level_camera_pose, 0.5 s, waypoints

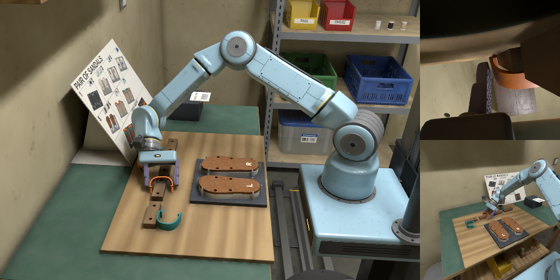R -158 685 904, 7 60 -79, 100 0 9, 70. Camera 718, 1 52 86, 100 -2 0
R461671476507560421600500509070

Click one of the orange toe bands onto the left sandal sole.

R461672476506560420600501508053
